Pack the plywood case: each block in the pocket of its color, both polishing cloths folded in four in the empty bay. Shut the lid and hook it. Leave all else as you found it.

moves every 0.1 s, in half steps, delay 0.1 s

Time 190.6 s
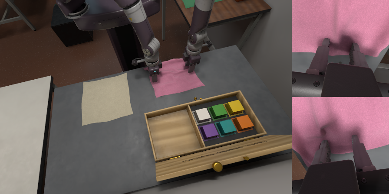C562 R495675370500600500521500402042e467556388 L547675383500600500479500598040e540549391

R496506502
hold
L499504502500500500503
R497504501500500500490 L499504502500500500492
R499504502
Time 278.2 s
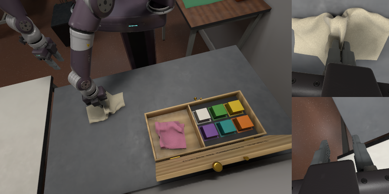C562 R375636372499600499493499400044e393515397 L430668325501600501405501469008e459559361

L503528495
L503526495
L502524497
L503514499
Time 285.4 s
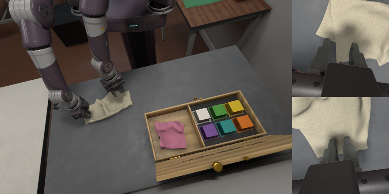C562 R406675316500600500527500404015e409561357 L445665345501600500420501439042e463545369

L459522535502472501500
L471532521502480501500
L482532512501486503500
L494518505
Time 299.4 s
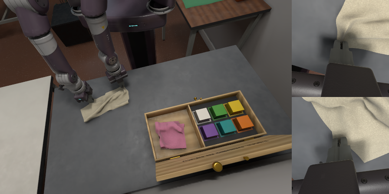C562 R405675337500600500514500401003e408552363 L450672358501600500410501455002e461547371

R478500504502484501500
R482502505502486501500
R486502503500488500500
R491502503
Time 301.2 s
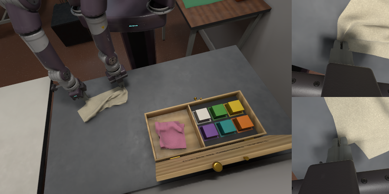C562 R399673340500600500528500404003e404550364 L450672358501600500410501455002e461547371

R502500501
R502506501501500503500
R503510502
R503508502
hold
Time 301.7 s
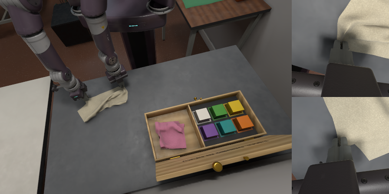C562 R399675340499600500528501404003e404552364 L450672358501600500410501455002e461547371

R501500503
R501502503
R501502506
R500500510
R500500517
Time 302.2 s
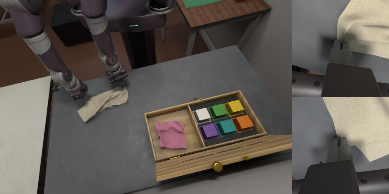C562 R399675341499600500528500404004e404552364 L450672358501600500410501455002e461547371

R500500522
R498500523
R500502522
R501500520
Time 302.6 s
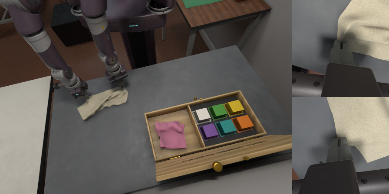C562 R399675345499600500528500404004e403551365 L450672358501600500410501455002e461547371

R500500517
R499500512
hold
hold
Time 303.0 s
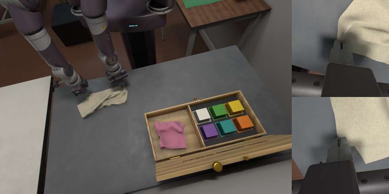C562 R399675347499600500528500404004e403550365 L450672358501600500410501455002e461547371

hold
R502486501500502500500
R503476499500508500509
R501480496500518500500
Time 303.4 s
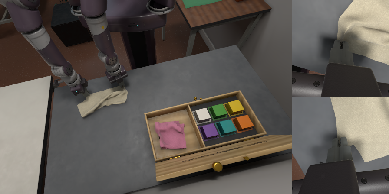C562 R399673347499600500525500403011e403548366 L450672358501600500410501455002e461547371

R498490492500526500510
R498496489500532500500
R499498487500536500509
R497498486500538500500
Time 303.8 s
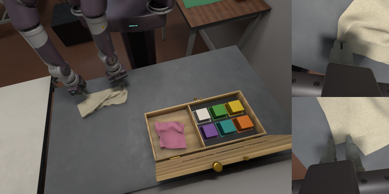C562 R398672345500600500502500400030e403548366 L450672358501600500410501455002e461547371

R498498489500538500509
R498500489500536500500
R498500489500534500504
R498498492500526500500
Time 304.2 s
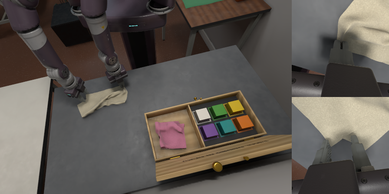C562 R397672342500600501474501403043e402549365 L450672358501600500410501455002e461547371

R500498493500518500500
R501498498500510500500
R502498501
hold
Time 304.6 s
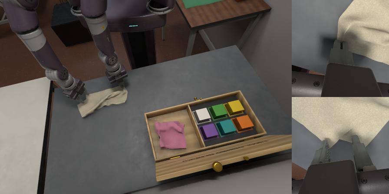C562 R397672341500600501465501406043e402549365 L450672358501600500410501455002e461547371

hold
R501502503
R501512503497498501500
R501516503
R501514503
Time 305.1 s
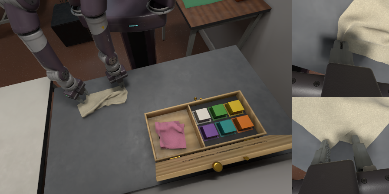C562 R397675341500600500466500406043e402551364 L450672358501600500410501455002e461547371

R501510503
R501506503
hold
hold
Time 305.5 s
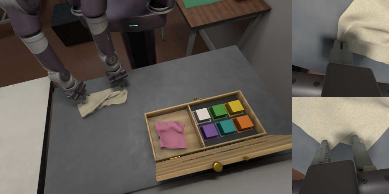C562 R397675341500600500466500406043e402552364 L450672358501600500410501455002e461547371

hold
hold
R502504501500498500506
R503502499500494500500
R502502497499490502511
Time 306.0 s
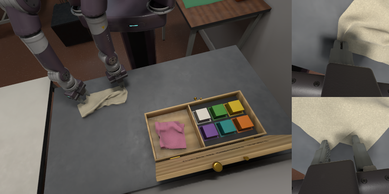C562 R397675341501600500467500405049e402552364 L450672358501600500410501455002e461547371

R503502492499486502500
R502502490500484500510
R504502488500484500500
R504502491500484500508
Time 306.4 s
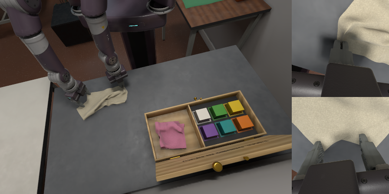C562 R397675339500600500477500403068e402553363 L450672358501600500410501455002e461547371

R504502491500484500500
R505502493500488500505
R506502495500490500500
R505502496500492500500
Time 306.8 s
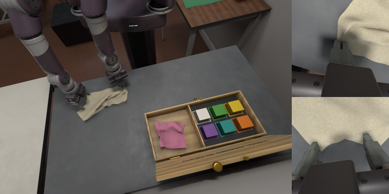C562 R398675336500600500488500401081e403553363 L450672358501600500410501455002e461547371

hold
hold
hold
R502486504500498500497
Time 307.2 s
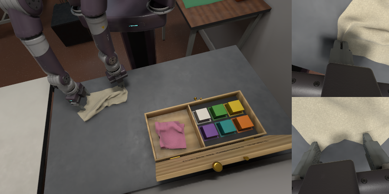C562 R398675336500600500490500401081e403553363 L450672358501600500410501455002e461547371

R504476505500494500490
R506482512500486500487
R510490521500478500477
R512494525500474500500
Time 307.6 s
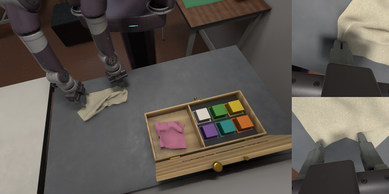C562 R399672339500600499502499400048e404549364 L450672358501600500410501455002e461547371

R512496525502472501492
R508498520502478501500
R507498515500486500500
R504500508500492500500
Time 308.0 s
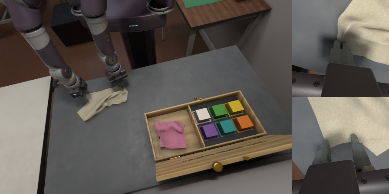C562 R401672343500600500517500401040e405548365 L450672358501600500410501455002e461547371

hold
R502498501
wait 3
R502504501
R501512503
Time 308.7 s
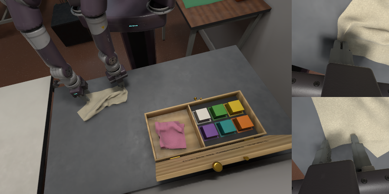C562 R401672343500600500518500402040e405548365 L450672358501600500410501455002e461547371

R501516503
R502516501
R502514501
R501508503
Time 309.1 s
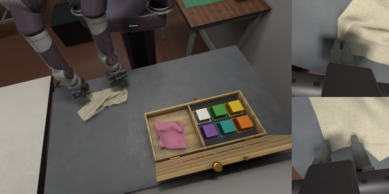C562 R401675343500600500518500402040e405551364 L450672358501600500410501455002e461547371

hold
R501506503
R501504503
R501504503500500500500
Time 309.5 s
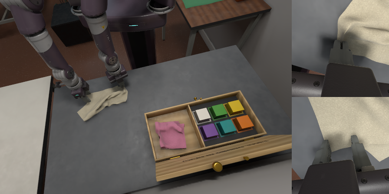C562 R401675343500600499518499402040e405551364 L450672358501600500410501455002e461547371

hold
R501502503
R501502503500500500490
hold
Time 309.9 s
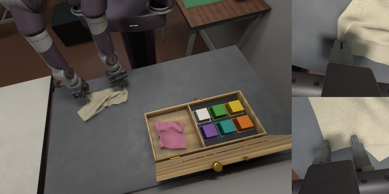C562 R401675343500600498518498402030e405551364 L450672358501600500410501455002e461547371

hold
R501504503
R501504503501500498490
R498504503
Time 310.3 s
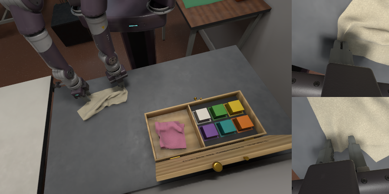C562 R401675343500600498518498402020e404551364 L450672358501600500410501455002e461547371

hold
hold
R501504503500500500490
hold
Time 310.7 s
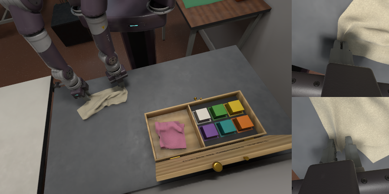C562 R401675343501600498518498402010e404551365 L450672358501600500410501455002e461547371

R499502504
hold
R501504503502502501495
R499504502502502501495
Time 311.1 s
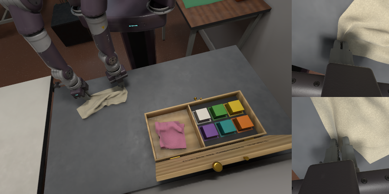C562 R401675343501600498518498402002e404551365 L450672358501600500410501455002e461547371

R499504502500500500500
hold
hold
hold
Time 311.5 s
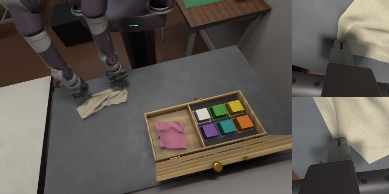C562 R400675343501600498518498402002e404551365 L450672358501600500410501455002e461547371

R501502503
hold
R501504503
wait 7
R502502501
hold
R501504503
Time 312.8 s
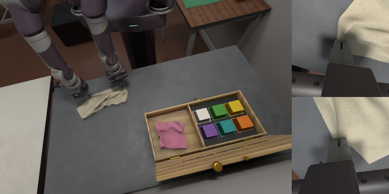C562 R400675343501600498518498402002e404551365 L450672358501600500410501455002e461547371

hold
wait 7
R501502503500500500500
hold
R502504501
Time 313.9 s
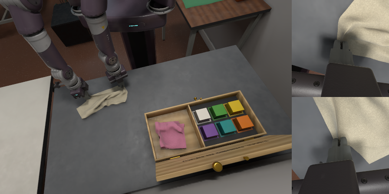C562 R400675343501600498518498402002e404551365 L450672358501600500410501455002e461547371

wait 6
R501502503
hold
R502504501
hold
hold
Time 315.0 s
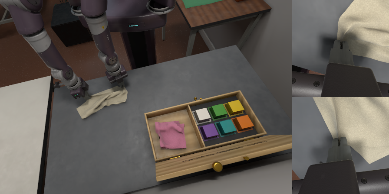C562 R400675343501600498518498402002e404551365 L450672358501600500410501455002e461547371

hold
hold
hold
R501502503
hold
R501504503
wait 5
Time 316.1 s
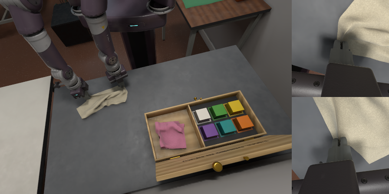C562 R400675343501600498518498402002e404551365 L450672358501600500410501455002e461547371

R501500503
R502494501 L502496501
R503480499 L502484497500506500500
R503464495499498502500 L502470490500514500500
R506450492501496503500 L504456483500518500500
R505442489 L505448479500520500500
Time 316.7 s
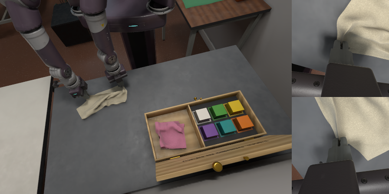C562 R401670342501600498519498402002e405545366 L450668356501600500408501462002e464542371

R506440487502498501500 L503442478500522500500
R506440487503498499500 L503442478500520500500
R506438485503498499500 L503440478500514500500
R505438482 L505438479500508500500
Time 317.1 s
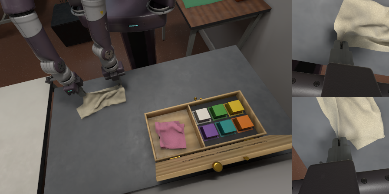C562 R402657339500600499521499402002e407535370 L450655351500600500403500476002e469532373

R505438482 L506436480501504498500
R505434482 L505434479
R505434482 L505434479
R506436480 L506434480
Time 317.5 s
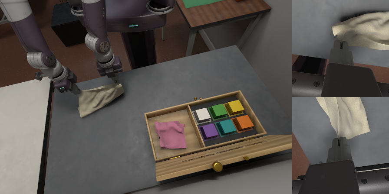C562 R403642334500600499521500402002e408526375 L451640346500600500402500479002e475523376

R507438483 L505436482
R506436485 L504436483
R505438486 L505436486
R504440491 L502438490
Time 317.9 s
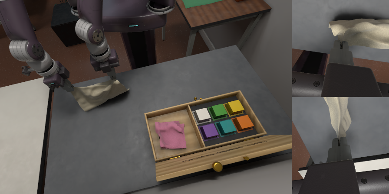C562 R403628330500600500521500402002e409520379 L452626342500600500402500479002e480515380

R503442495 L503440492
R502444497 L502444497
R501452498 L501450498
R501460498 L501460498
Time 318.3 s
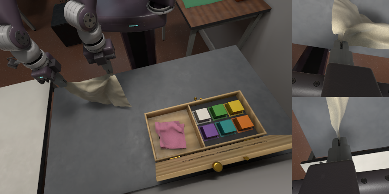C562 R404616328500600499521499402002e410514384 L453613340500600500402500479002e484510384

R502478501 L501476498
R502492501
hold
hold
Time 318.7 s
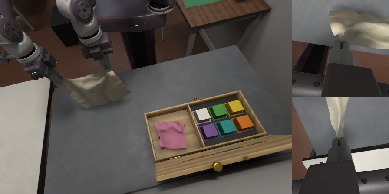C562 R404612328500600500521500402002e410514385 L453609340500600501402500479002e484509385

hold
hold
hold
hold
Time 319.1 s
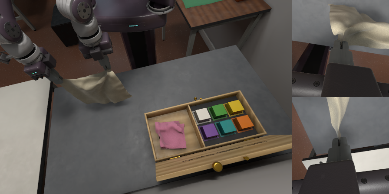C562 R404612328500600500521500402002e410514385 L453609340500600501402500479002e484509385

hold
hold
hold
hold
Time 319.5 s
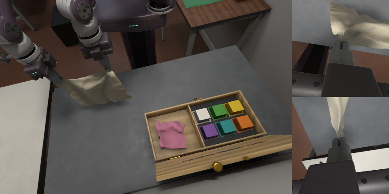C562 R404612328500600500521500402002e410514385 L453609340500600501402500479002e484509385

hold
hold
hold
hold
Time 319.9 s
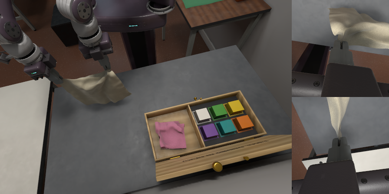C562 R404612328500600500521500402002e410514385 L453609340500600501402500479002e484509385

hold
hold
hold
hold
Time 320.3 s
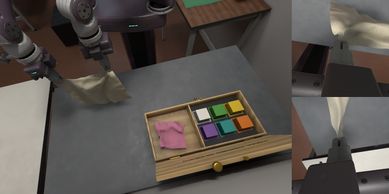C562 R404612328500600500521500402002e410514385 L453609340500600501402500479002e484509385

hold
hold
hold
hold
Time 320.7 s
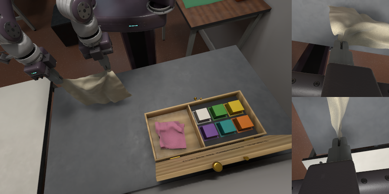C562 R404612328500600500521500402002e410514385 L453609340500600501402500479002e484509385

hold
hold
hold
hold
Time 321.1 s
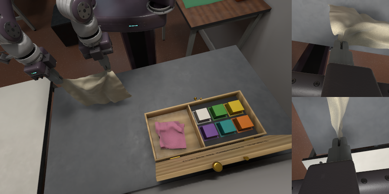C562 R404612328500600500521500402002e410514385 L453609340500600501402500479002e484509385

hold
hold
hold
hold
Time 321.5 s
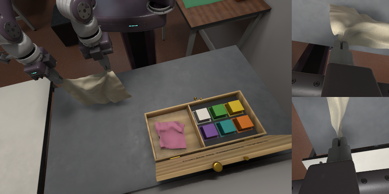C562 R404612328500600500521500402002e410514385 L453609340500600501402500479002e484509385

hold
R503514495 L504514498
R505530486 L506530492
R505540479 L507542486
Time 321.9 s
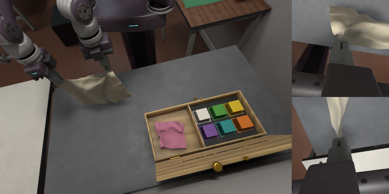C562 R404614327500600500521500402002e410516382 L453611339500600501402500479002e483511383

R507544473 L509548480
R508546467 L509546472497500501500
R509544465 L510544468
R510542461 L509544465
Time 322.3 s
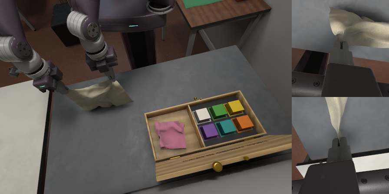C562 R405625320500600500521500402002e410524373 L455622334500600500402500479002e481517375

R512542457 L509542462
R512542457 L510540461
R510542458 L510540461
R510538458 L509538462
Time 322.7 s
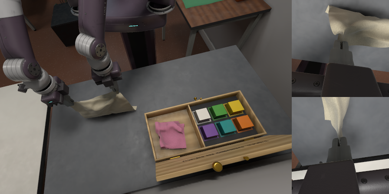C562 R408635311500600501521501402002e411535365 L457632325500600500402500479002e480526367

R510538461 L508536464
R511536464 L509534465
R511534464 L509532465
R509534465 L508532467
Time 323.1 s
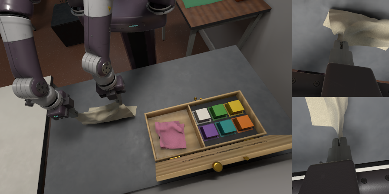C562 R410643302500600501521501402002e412547358 L459640316500600500402500479002e479534360

R509534465 L508532467
R507530469 L506528470
R505524475 L506522477
R505512486 L504510488
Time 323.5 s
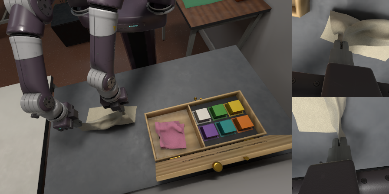C562 R411651294500600501521501402002e413559354 L460647309500600500402500479002e480541355

hold
L501498503
hold
hold
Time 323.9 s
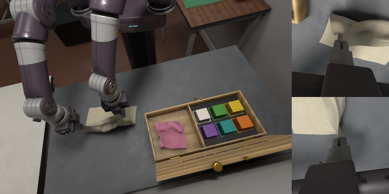C562 R411652293500600500521500402002e413559354 L460648308500600500402500479002e480542354

hold
R501502503500506500500 L505504489500506500500
R503506507500512500500 L510510475500514500500
R503512514500518500500 L509516472500520500500
